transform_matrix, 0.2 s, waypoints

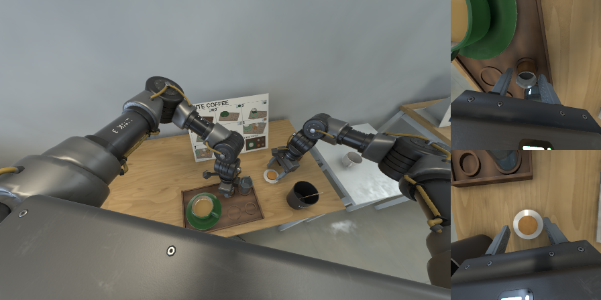R 498 -147 922, -19 29 -94, 84 54 0, 69. L 371 47 914, -1 -5 -100, 100 -10 0, 53. Base. Head 11 54. Camera 122 14 1566, 57 12 -81, 20 -98 0
right matrix: -0.506 0.842 -0.189 0.498 0.791 0.540 0.288 -0.147 0.345 -0.003 -0.939 0.922; gripper: 0.069
left matrix: 0.096 0.995 -0.008 0.371 0.994 -0.096 -0.051 0.047 -0.052 -0.003 -0.999 0.914; gripper: 0.053
base: 0.000 0.000 0.000
head: 0.199 0.949

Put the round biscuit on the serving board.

right matrix: -0.503 0.842 -0.193 0.498 0.792 0.539 0.288 -0.146 0.347 -0.008 -0.938 0.890
left matrix: 0.233 0.972 -0.017 0.371 0.969 -0.233 -0.081 0.093 -0.083 0.002 -0.997 0.967
head: 0.198 0.949
